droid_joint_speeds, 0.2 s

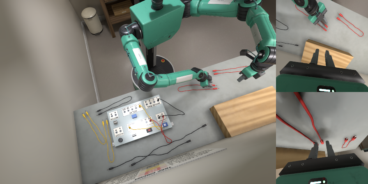R joints 91 11 -109 95 -125 35 -130, 612 163 27, 39 59 -71, -83 56 1, 27. L joints 114 21 -101 60 -70 99 -142, 723 162 295, -1 0 -100, 0 100 0, 22. Torso joints 553. Base. Camera 813 -467 1033, -38 10 -92, 46 88 -10

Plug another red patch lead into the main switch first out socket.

[0.05, -0.11, 0.00, -0.16, 0.17, -0.03, -0.10, 0.80, 0.00, 0.00, 0.00, 0.00, 0.00, 0.00, 0.00, 0.80, 0.000, 0.000, 0.000, 0.00]
